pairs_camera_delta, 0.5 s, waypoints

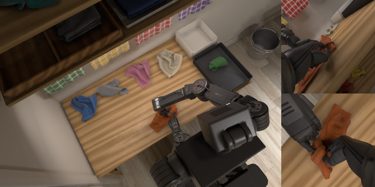R 189 110 1496, 72 -13 68, -49 59 64, 20, tips 13 24 104, 17 56 105, 3 56 105, -11 57 103, -24 56 92. L 225 186 1504, 0 0 100, 24 97 0, 0, tips 28 -66 80, 24 -92 102, 5 -33 54, -8 -31 50, -18 -31 46. Base. Camera 2288, -10 -36 -93

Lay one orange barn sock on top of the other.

R: position x=-2 y=+0 z=-4 rotation rx=-2.3 ry=-4.2 rz=+1.8 grip=+6 thumb thumb_x=+0 thumb_y=-4 thumb_z=+0 index index_x=+0 index_y=+2 index_z=+0 middle middle_x=+0 middle_y=+2 middle_z=+0 ring ring_x=+1 ring_y=+2 ring_z=-1 little little_x=+1 little_y=+5 little_z=+0 | L: position x=+0 y=+0 z=+0 rotation rx=-0.1 ry=+0.0 rz=+0.0 thumb thumb_x=+0 thumb_y=+0 thumb_z=+1 index index_x=+0 index_y=+0 index_z=+0 middle middle_x=+0 middle_y=+0 middle_z=+0 ring ring_x=+0 ring_y=+0 ring_z=+0 little little_x=+0 little_y=+0 little_z=+1 | base forward=+0 left=+0 turn_left=+0.0
